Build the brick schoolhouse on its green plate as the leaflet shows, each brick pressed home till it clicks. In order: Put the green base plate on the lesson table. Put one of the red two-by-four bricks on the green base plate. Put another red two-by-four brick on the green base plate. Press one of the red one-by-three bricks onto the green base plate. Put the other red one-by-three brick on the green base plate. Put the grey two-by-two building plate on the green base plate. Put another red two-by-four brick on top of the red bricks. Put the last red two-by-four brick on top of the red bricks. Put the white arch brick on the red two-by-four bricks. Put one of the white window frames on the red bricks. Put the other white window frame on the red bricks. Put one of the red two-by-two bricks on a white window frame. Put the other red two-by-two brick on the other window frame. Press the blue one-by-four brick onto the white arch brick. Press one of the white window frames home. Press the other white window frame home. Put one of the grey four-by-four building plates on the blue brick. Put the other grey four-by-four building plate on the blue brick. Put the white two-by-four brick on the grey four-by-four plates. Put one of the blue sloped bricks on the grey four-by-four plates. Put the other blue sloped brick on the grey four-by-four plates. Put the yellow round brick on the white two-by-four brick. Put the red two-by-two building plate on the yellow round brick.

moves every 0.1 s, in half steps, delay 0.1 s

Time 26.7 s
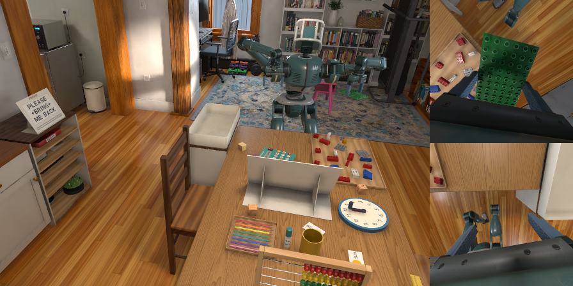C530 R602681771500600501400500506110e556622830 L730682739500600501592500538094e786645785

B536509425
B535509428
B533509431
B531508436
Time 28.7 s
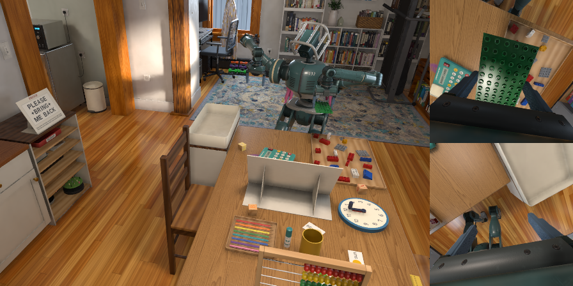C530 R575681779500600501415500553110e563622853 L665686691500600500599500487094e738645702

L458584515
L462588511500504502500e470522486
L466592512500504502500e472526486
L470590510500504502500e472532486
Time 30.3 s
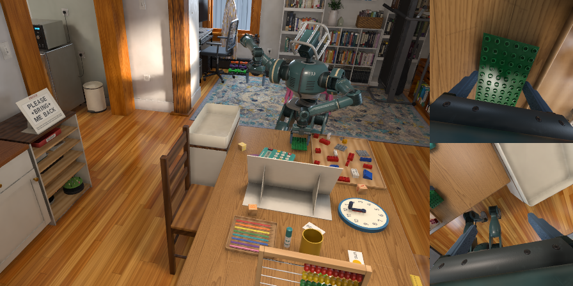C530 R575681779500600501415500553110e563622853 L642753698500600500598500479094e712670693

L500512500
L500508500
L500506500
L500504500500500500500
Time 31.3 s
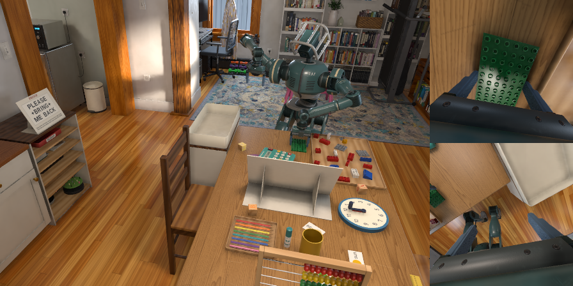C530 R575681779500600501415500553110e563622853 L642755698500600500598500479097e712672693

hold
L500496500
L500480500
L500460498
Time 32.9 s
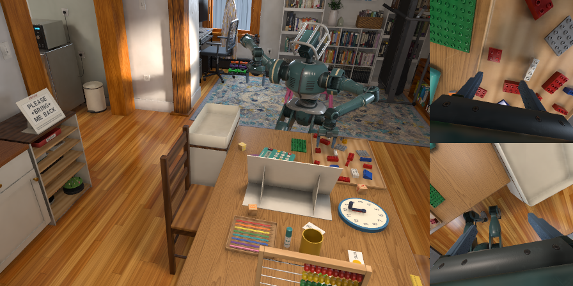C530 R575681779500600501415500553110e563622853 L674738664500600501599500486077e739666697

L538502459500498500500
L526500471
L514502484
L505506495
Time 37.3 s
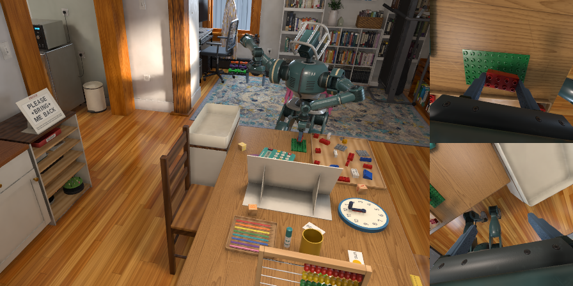C530 R575681779500600501415500553110e563622853 L643745703500600500532500595062e714664694

L488512517500486500500
L493508509
L498506502
L500504500
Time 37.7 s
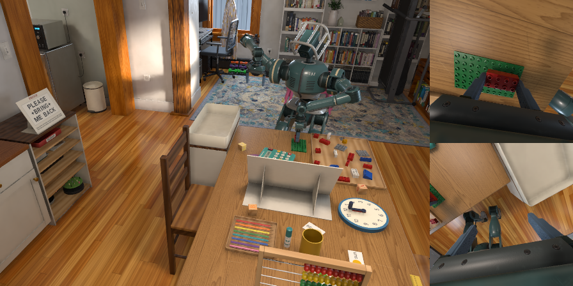C530 R575681779500600501415500553110e563622853 L640748707500600500521500598062e709666694

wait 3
L500500500
hold
hold
L500508500
L502516500500498500500
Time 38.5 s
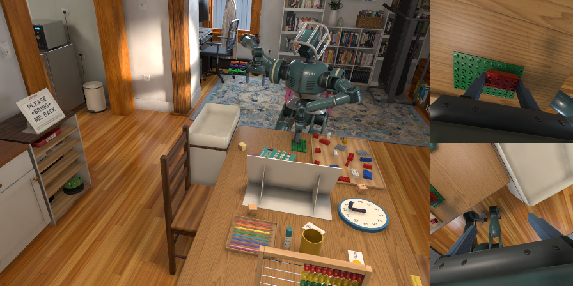C530 R575681779500600501415500553110e563622853 L640748707500600500521500598062e709666694

L502516498
L500510498
hold
L500502500
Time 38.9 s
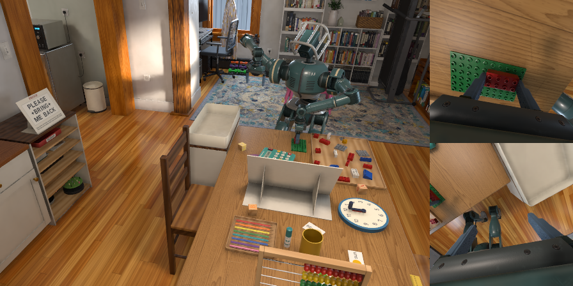C530 R575681779500600501415500553110e563622853 L641751706500600500520500598062e709668694

hold
hold
L500502500
L500504500
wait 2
L500516500
L500526500
L500528500
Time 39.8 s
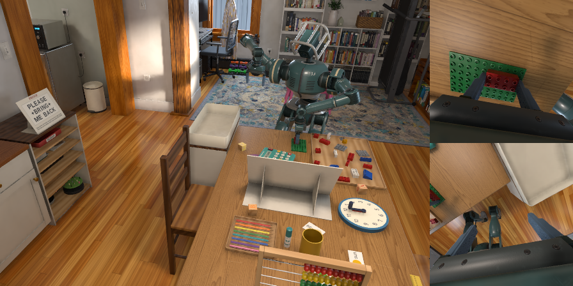C530 R575681779500600501415500553110e563622853 L641752706500600499520501598062e709668694

L500526500
L500526500
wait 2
L500514500
L500504500502500500510
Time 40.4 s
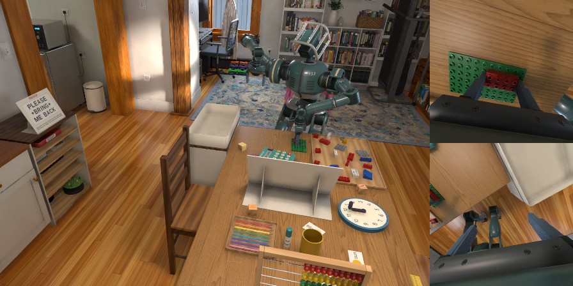C530 R575681779500600501415500553110e563622853 L641752706500600499520501598062e709669693

L500500500502500500508
hold
hold
L500496500
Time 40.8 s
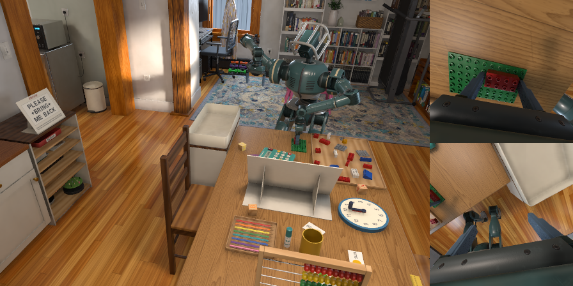C530 R575681779500600501415500553110e563622853 L640752706500600500520500598070e709669693

L500480500e498480502
L502462498e502472502
L513450490500492500500e522472501
L531448478500484500475e540474501
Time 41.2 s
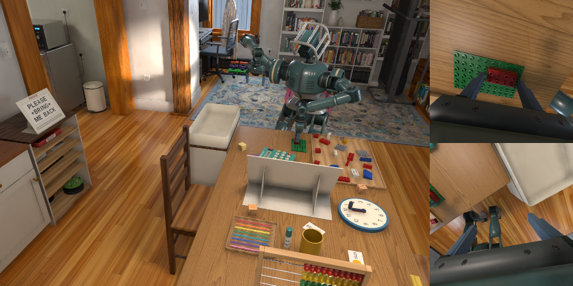C530 R575681779500600501415500553110e563622853 L641747706500600500520500598070e710665694

L551462466500474500500e560482502
L564480460500468498500
L569490455500464498500
L569496455500466500500
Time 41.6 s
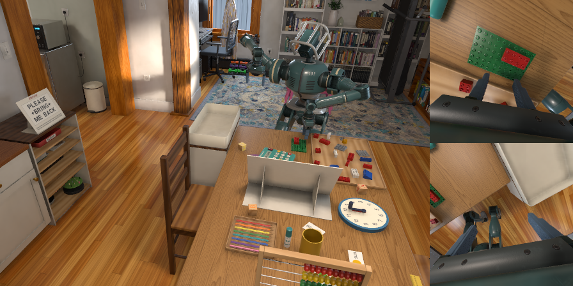C530 R575681779500600501415500553110e563622853 L653739699500600500499500600047e722661694

L569498455500466500500
L568500457500464498500
L571502455498464498500
L571502453498464500500
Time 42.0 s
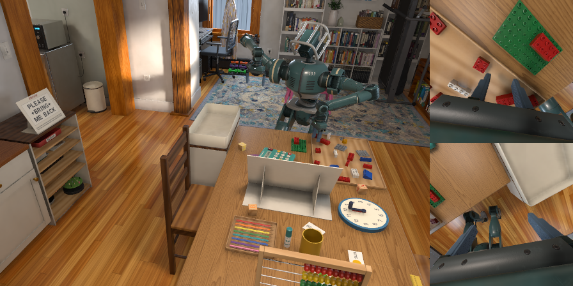C530 R575681779501600501415500553110e563622853 L668739689500600501473500596045e737662697

L571500455500466500500e557500524
L569500455500464500500
L569500455500464500500
L569502455500466498500
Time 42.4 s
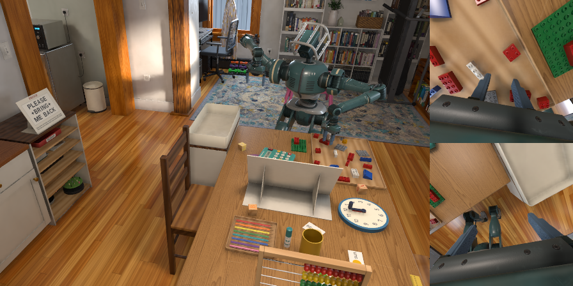C530 R575681779500600501415500553110e563622853 L683739679499600500448500585045e750663702

L569504455500466498500
L569508455500466500500
L569512455498466500500
L569514455498464498500
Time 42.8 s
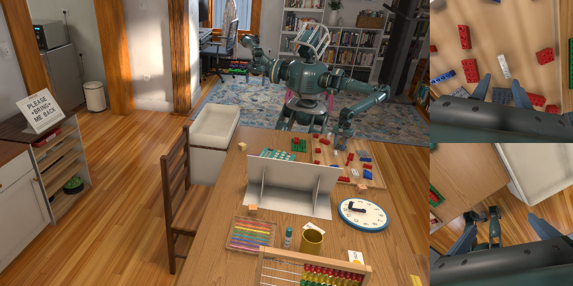C530 R575681779500600501415500553110e563622853 L698740669499600501428499569045e759666707

L560514462500468498500e517500512
L551514468500474500500
L538512475498482500500
L526510483500488500500
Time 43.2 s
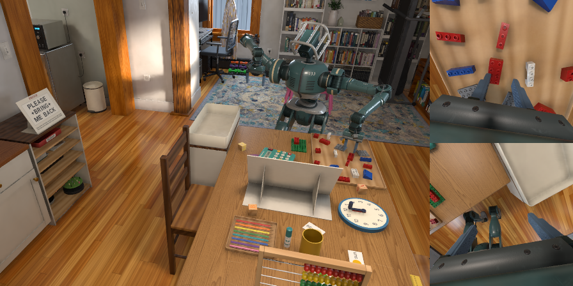C530 R575681779500600501415500553110e563622853 L710743661500600500414500551045e763667710

L513508490500494500500
L503506496
L498504500
hold
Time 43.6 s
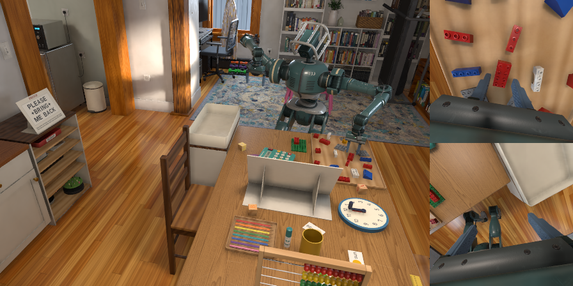C530 R575681779500600501415500553110e563622853 L713745659500600500412500548045e764668710

hold
hold
L498512500
L498524498
L500530498
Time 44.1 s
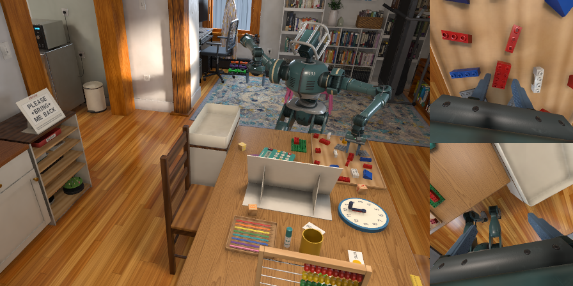C530 R575681779500600501415500553110e563622853 L713747659500600500412500548045e763668710

L500528500
L500520500
L500512500500500500475
hold
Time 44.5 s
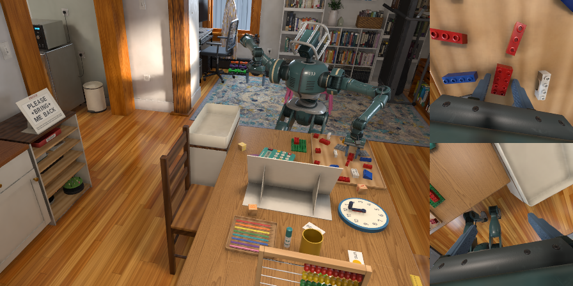C530 R575681779500600501415500553110e563622853 L713752659500600500412500548045e762669709

L500498500
hold
hold
hold
L500482500500500500490
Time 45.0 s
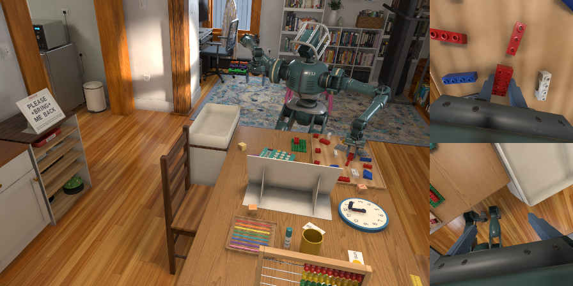C530 R575681779500600501415500553110e563622853 L713752659500600500412500548030e762669709

L496462501
L481446508500498500500
L464444515500496500500
L438456526500494500500
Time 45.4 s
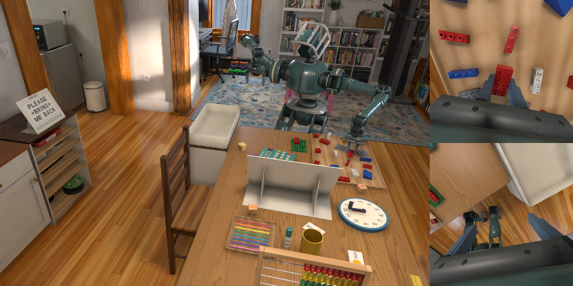C530 R575681779500600501415500553110e563622853 L711745660500600500412500548030e763668710

L417472535500492500500e461478475
L406486538500490498500e452480469
L406492538500488500500e446486469
L406498540500488500500e443488470
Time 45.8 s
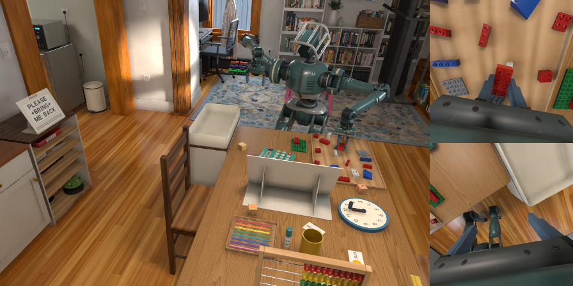C530 R575681779500600501415500553110e563622853 L695738666500600500409500542030e756664705

L406500542500490500500e437486471
L406500540500490502500
L406500540500490502500
L406502540502490500500
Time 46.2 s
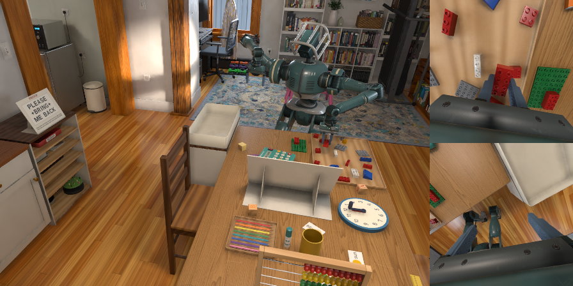C530 R575681779500600501415500553110e563622853 L674737675500600499406500535030e742662699

L408506538502490500500
L408510538500490500500
L410514538500490502500e414498491
L421518532500492502500e422500496
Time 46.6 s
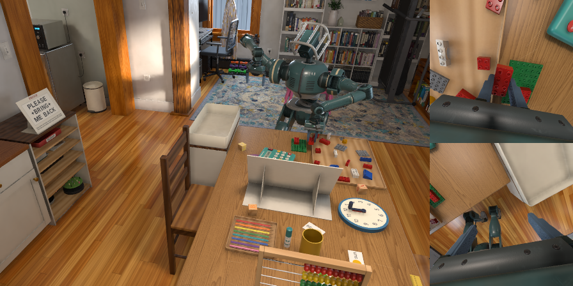C530 R575681779500600501415500553110e563622853 L654739684501600500404501527030e724662694

L434518527500492500500e434506499
L451516522500494500500e454514500
L466512514e466508501
L483508506e482502502
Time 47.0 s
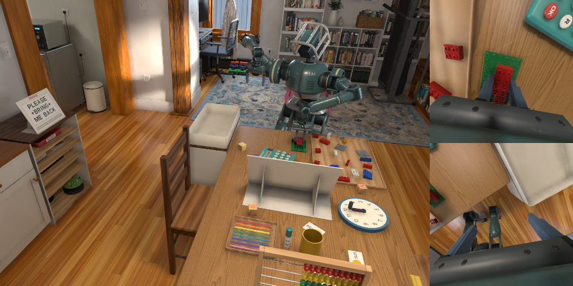C530 R575681779500600501415500553110e563622853 L639742690501600500402500522030e710663694

L496504501e498506500
L500502500e500502500
hold
L500500500
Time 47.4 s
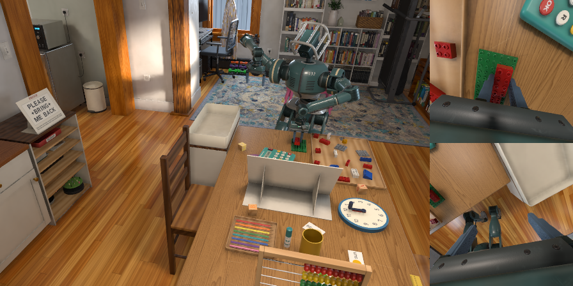C530 R575681779500600501415500553110e563622853 L637744691500600500402500521030e707664694

hold
hold
L500508498500498500500
L500516498
L500522498
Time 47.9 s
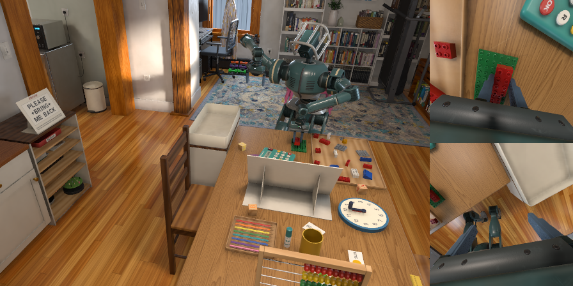C530 R575681779500600501415500553110e563622853 L637744691500600500402500521030e707664694

L500522500
L500520502
L500518502
L500514502
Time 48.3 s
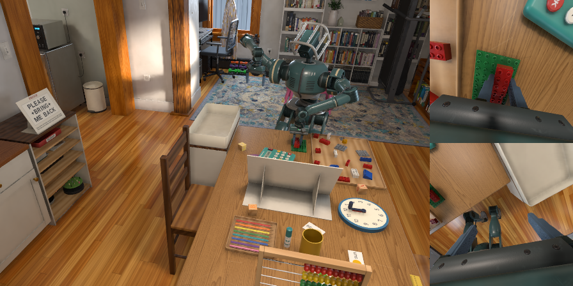C530 R575681779500600501415500553110e563622853 L637749691500600500402500521030e706666694

L500510502
hold
L500502500
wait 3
L500504500
hold
hold
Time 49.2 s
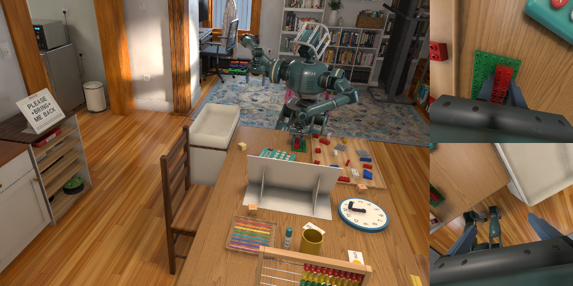C530 R575681779500600501415500553110e563622853 L637751691500600500402500521030e706667694

L500516500
L502526500
L502530500
L502528500
hold
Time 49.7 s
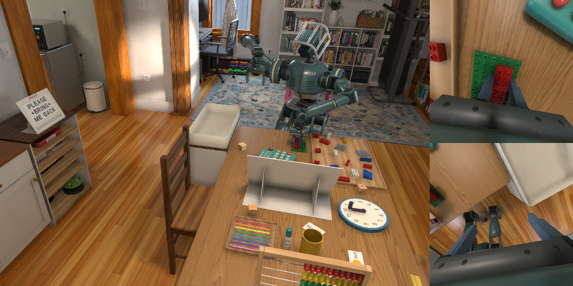C530 R575681779500600500415500553110e563622853 L637752691500600500402500521030e706668694

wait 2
L502514500
L502504500500500500510
L500500500500500500509
hold
